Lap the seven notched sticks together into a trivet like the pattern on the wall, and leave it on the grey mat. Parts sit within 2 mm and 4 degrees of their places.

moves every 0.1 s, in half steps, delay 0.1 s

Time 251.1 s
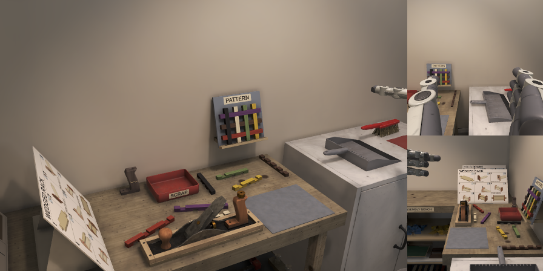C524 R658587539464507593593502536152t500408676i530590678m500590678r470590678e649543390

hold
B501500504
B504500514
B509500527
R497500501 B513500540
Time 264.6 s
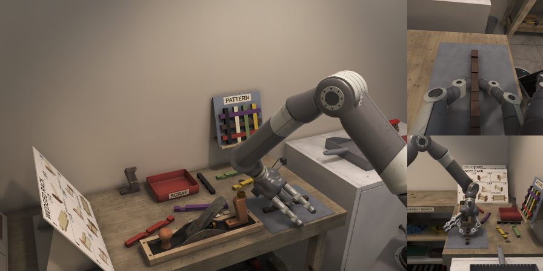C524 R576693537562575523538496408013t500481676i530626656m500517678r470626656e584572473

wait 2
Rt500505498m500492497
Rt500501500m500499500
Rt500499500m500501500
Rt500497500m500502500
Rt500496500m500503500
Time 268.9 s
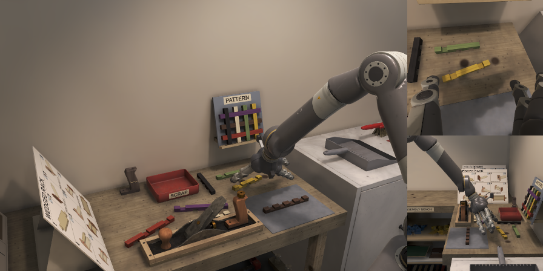C524 R552684566487580558596497527152t500407676i530625657m500591678r470625657e611559475

R481500531498462504500
R485504528497466501500
R490514522497476501500
R493522515498486504500
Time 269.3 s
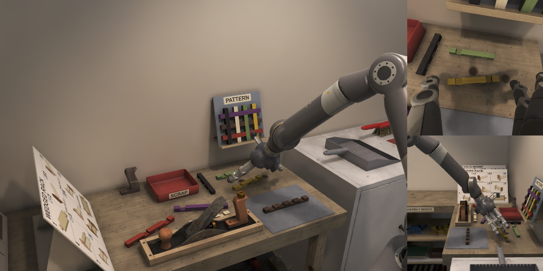C524 R548684572470581550584498555152t500407676i530625657m500591678r470625657e623564485

R493518506501492503500
hold
hold
hold
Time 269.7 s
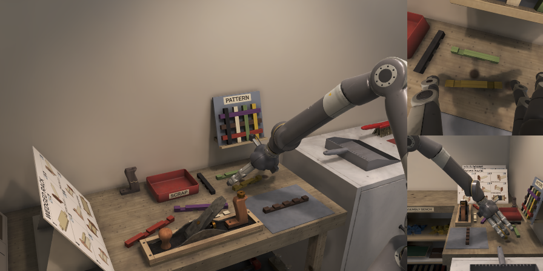C524 R547687574465581548580498560152t500407676i530625657m500591678r470625657e625567490

hold
R500518500
R500532500
R500534500
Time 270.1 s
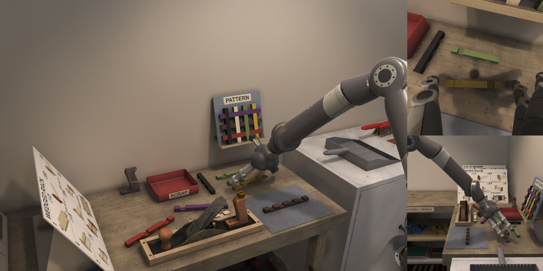C524 R547688574465581548580499560152t500407676i530625657m500591678r470625657e624567490

R500524500
hold
R500502500
hold
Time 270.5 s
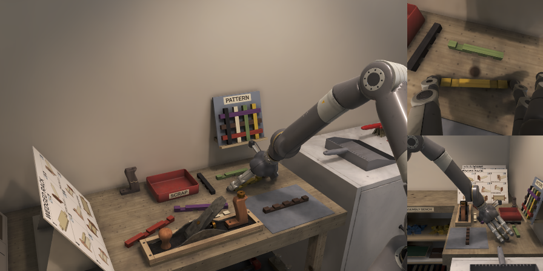C524 R547694574465581548580499560152t500407676i530625657m500591678r470625657e619568490

hold
hold
Rt500509500m500492500
Rt500512500m500488500
Rm500489500
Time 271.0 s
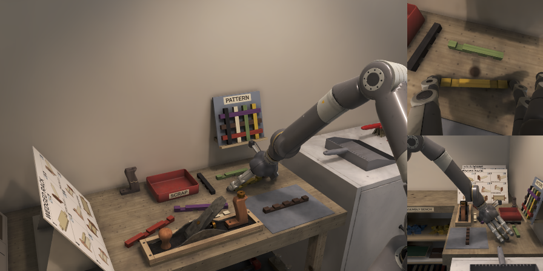C524 R547694574465581548580499560152t500410677i530625657m500588679r470625657e618568490

Rt500503501i500499501m500495502r500499501
Rt500509504i500494505m500479506r500494505
Rt500520507i500493506m500463507r500493506
Rt500524506i500492506m500460505r500492506
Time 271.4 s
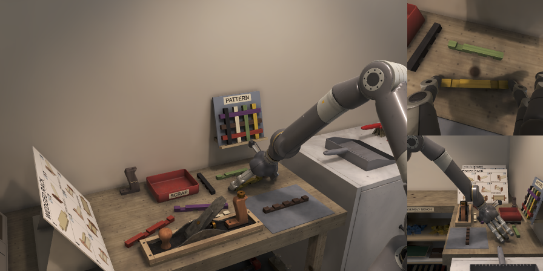C524 R547694574465581548580499560145t500414676i530623658m500583679r470623658e618568490

Rt500528505i500492506m500460503r500492506
Ri500492506r500492506
Rt500527505i500492505r500492505
Rt500526505i500492505r500492505
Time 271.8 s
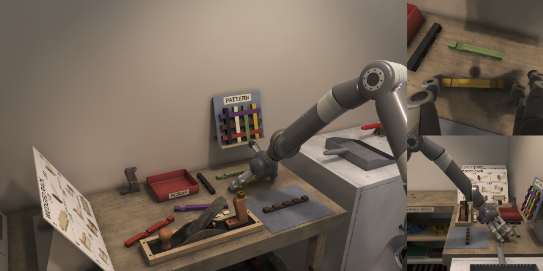C524 R547694574465581548580498560143t500415677i530613666m500581679r470614665e618568490

Ri500512491m500459504r500512490
R500502500i500512491r500512491
Ri500512491r500512490
Ri500508493r500507494
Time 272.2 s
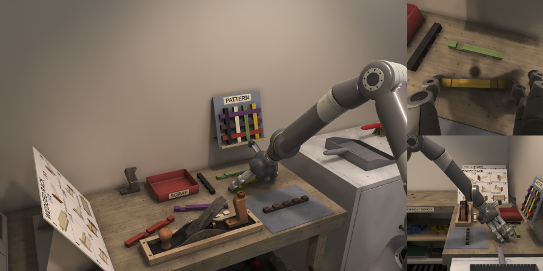C524 R546694574466581548580498560143t500415677i530617663m500582679r470620661e618568490

Rr500504497
Ri500504497
hold
hold
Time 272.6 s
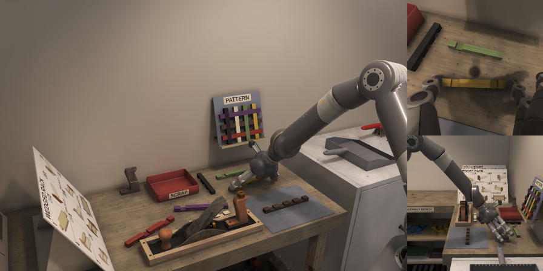C524 R547694574465581548580499560143t500415677i530626656m500582679r470627655e618568490

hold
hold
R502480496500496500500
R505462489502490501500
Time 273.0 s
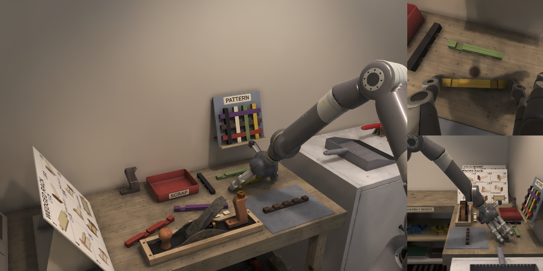C524 R546694574465581548579498561143t500415677i530626656m500582679r470626655e618568490

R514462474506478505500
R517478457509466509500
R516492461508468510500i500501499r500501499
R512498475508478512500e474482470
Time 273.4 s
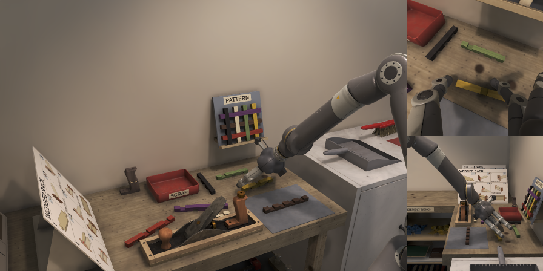C524 R549687568453577544567498574082t500438682i530626656m500543683r470626655e627564486

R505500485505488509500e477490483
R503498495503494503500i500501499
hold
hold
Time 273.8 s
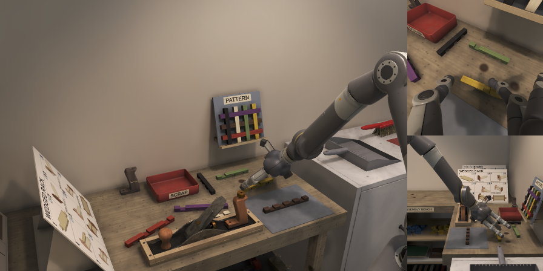C524 R550686565446572543560498580078t500440682i530627655m500541683r470627655e623561482

hold
R505498504497508497500t500505497i500498502m500510495r500498502
R509498509496518494500t500498494m500519495
R512500512493526490500t500488494m500526496
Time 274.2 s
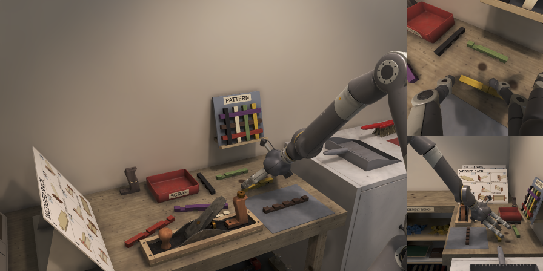C524 R551686566449574544564498577079t500443681i530626656m500545681r470626656e623561482

R515502516490532489500t500478496m500527498
R518500519489532491500t500473498m500527499
R514500517490528493500t500478500m500523499
R509502513492522494500m500515500e497506507
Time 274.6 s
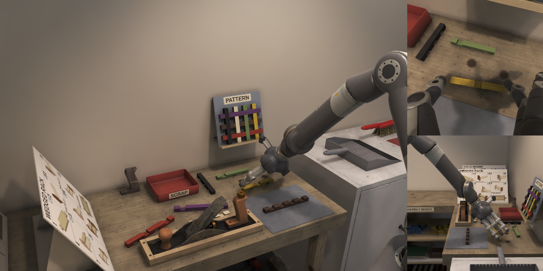C524 R555686570465580548580499561138t500419677i530625657m500580678r470625657e623561482

R506506507495516496500t500495501m500506500e489504504
R503504503496508498500t500496499e497502503
Rt500496499
Rt500497499
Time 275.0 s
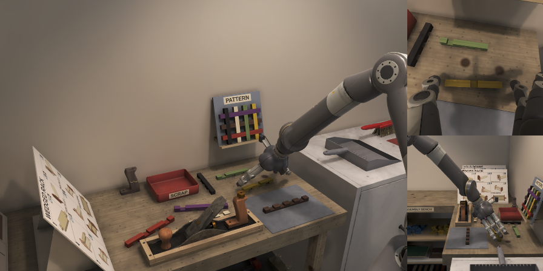C524 R556687571471583548585499552152t500410677i530625657m500591678r470625657e623562484

hold
hold
hold
R499516497
R499530497
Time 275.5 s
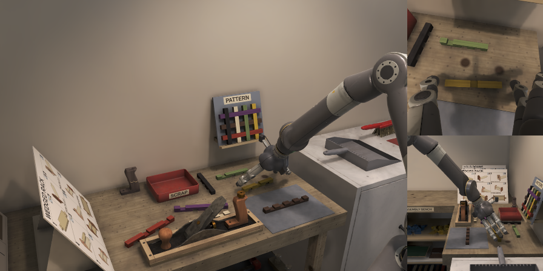C524 R556687571471583548585499552152t500407676i530625657m500591678r470625657e623562484

R498532499
R500524500
R501514498
hold
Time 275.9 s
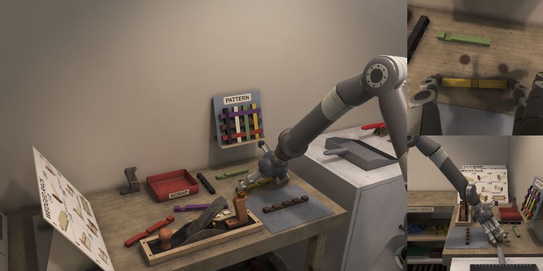C524 R556694571471583548585499553152t500407676i530625657m500590678r470625657e617564484

hold
hold
hold
Rt500504500m500496500
Rt500512500m500488500
